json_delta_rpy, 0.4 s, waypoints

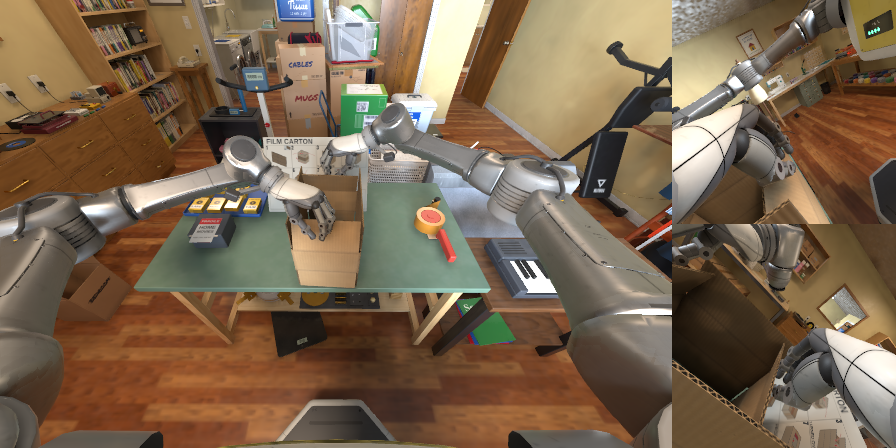R 748 8 1064, 16 29 -94, -1 96 30, 10, tips 16 38 134, 24 63 135, 7 64 135, -12 64 131. L 496 45 1062, -23 -29 -93, 19 93 -33, 10, tips 16 -37 134, 25 -64 136, 7 -64 135, -11 -66 132. Base. Head 0 46. Camera 138 0 1467, 69 0 -72, 0 -100 0

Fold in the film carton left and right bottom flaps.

{"right": {"position": {"x": -51.0, "y": 3.0, "z": -41.6}, "rotation": {"roll": -15.1, "pitch": 7.9, "yaw": -2.1}, "thumb": {"thumb_x": 0.0, "thumb_y": 0.3, "thumb_z": 0.0}, "index": {"index_x": 0.4, "index_y": 1.2, "index_z": 0.0}, "middle": {"middle_x": 0.4, "middle_y": 0.3, "middle_z": 0.3}}, "left": {"position": {"x": 50.1, "y": -2.0, "z": -43.7}, "rotation": {"roll": 14.5, "pitch": -10.8, "yaw": -2.3}, "grip": 0.11, "thumb": {"thumb_x": -0.1, "thumb_y": -0.4, "thumb_z": 0.2}, "middle": {"middle_x": 0.0, "middle_y": 0.1, "middle_z": -0.1}, "ring": {"ring_x": -0.2, "ring_y": 1.4, "ring_z": -0.2}}, "base": {"forward": 0.3, "left": -0.1, "turn_left": 0.0}}
